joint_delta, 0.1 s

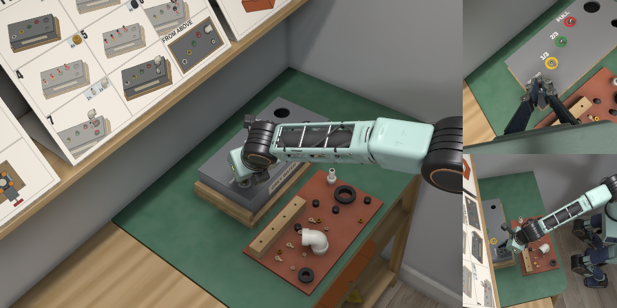R joints -56 37 -25 81 -11 42 51, 613 336 919, 52 -7 -85, -12 -99 0, 10. Torso joints 229. Base. Camera -160 704 1871, 64 -28 -71, -49 -87 -10

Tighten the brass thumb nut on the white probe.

R466566448401514620648490 B500500500
